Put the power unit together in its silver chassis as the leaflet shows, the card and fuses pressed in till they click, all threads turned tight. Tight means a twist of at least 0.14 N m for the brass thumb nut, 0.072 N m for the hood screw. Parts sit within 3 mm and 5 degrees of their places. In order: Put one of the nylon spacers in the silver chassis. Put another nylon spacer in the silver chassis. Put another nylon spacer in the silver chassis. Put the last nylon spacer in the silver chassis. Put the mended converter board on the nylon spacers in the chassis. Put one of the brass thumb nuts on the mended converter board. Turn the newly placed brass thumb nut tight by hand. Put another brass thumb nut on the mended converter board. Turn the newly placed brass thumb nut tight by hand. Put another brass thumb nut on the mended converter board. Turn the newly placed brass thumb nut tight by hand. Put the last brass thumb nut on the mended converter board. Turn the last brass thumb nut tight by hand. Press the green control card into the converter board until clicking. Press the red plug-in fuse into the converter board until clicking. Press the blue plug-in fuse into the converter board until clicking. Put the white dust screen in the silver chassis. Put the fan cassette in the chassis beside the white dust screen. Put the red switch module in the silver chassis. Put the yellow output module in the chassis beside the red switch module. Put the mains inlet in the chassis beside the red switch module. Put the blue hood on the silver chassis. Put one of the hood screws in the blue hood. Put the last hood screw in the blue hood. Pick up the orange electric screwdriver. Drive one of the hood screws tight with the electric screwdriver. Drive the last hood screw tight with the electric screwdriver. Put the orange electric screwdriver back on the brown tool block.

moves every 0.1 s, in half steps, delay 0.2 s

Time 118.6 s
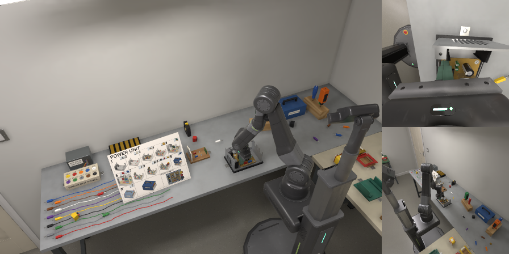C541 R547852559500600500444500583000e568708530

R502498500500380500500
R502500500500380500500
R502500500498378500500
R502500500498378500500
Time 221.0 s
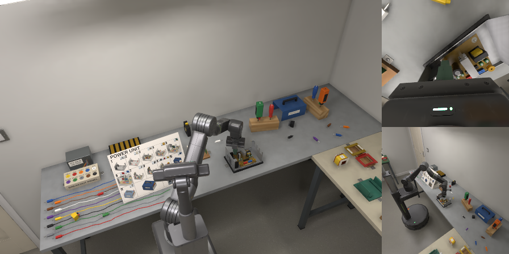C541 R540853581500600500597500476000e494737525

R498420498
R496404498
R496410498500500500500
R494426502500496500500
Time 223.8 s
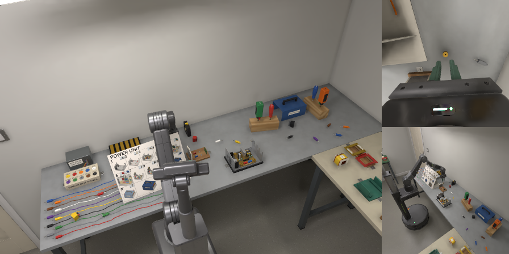C541 R441846600500600500464500593021e440730527

R500498498500500500500
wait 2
R500506498500500500509
R500516498
R500532498
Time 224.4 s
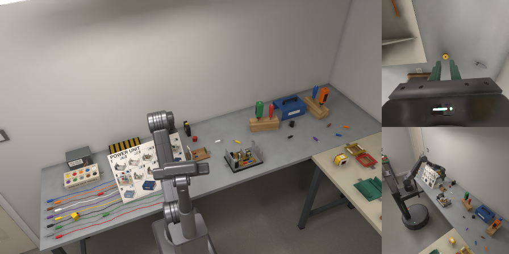C541 R440846600500600500462500592021e439730527

R498542498
R498542498
R498536498
R500526498
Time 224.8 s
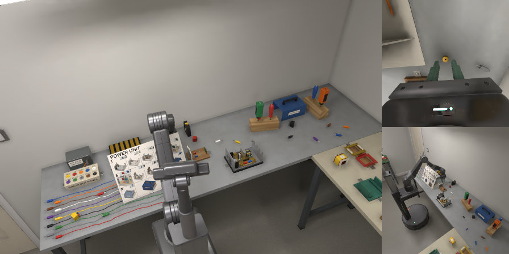C541 R440852600500600499462501592030e439733530

R500516498
hold
hold
R500498498
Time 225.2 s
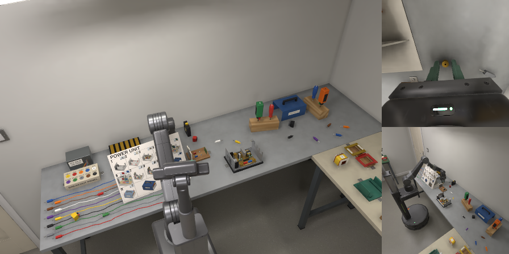C541 R440859600500600499462501592030e438736532

hold
R500498498502500500470
hold
hold
hold
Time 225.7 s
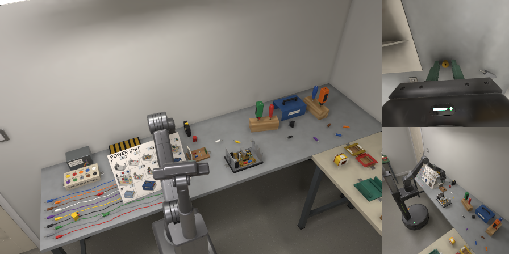C541 R440859600500600500462500592030e438736532

hold
hold
hold
hold
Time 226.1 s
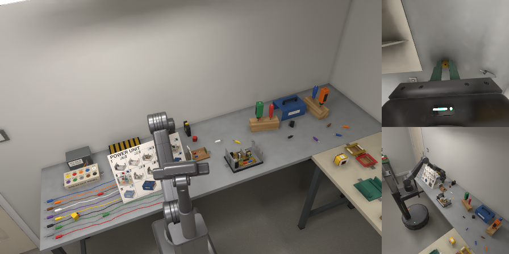C541 R440859600500600500462500592017e438736532

R500488498
R500476498
R500452498
R500430498
R498408494
R495392486
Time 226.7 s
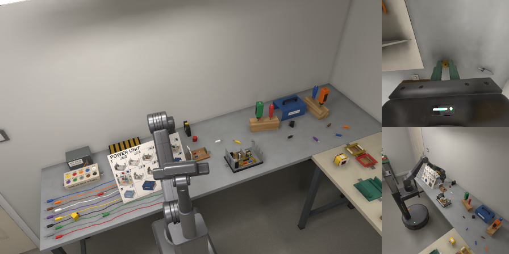C541 R440854600500600500462500592017e439734530

R492378477
R490372469
R491372465
R489372459498500500500
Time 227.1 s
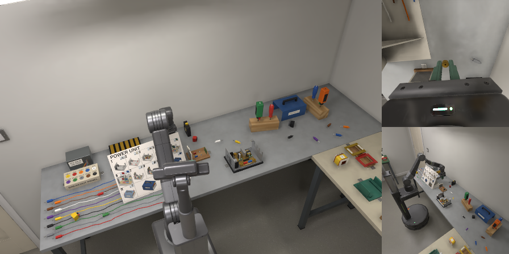C541 R439832597500600501462499592017e440722519

R484376451
R481382440
R480398430
R476416422
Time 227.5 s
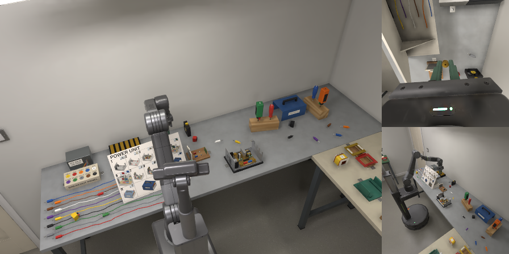C541 R436805589500600500462500592017e442710503

R471448409
R468476399
R469498393
R468516395
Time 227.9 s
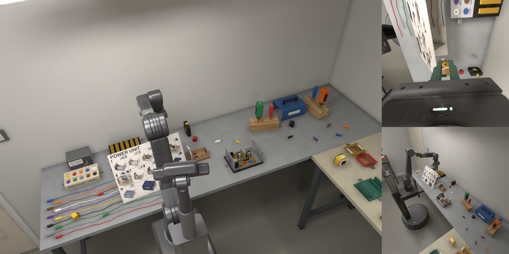C541 R431787573500600500462500592017e444702485

R470544399
R472568405
R471584409
R471590409
